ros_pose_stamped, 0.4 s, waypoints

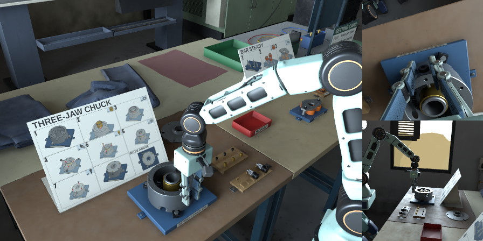R 443 128 88, 0 0 -100, 21 98 0, 27. Camera 68 691 805, 50 -67 -55, -79 -61 3
pose: {position: {x: 0.4431, y: 0.1282, z: 0.0883}, orientation: {x: -0.104, y: -0.995, z: -0.002, w: 0.001}}
gripper: {position: 0.0270}

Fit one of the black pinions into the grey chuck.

pose: {position: {x: 0.4330, y: 0.1300, z: 0.0880}, orientation: {x: -0.104, y: -0.995, z: -0.002, w: 0.001}}
gripper: {position: 0.0149}
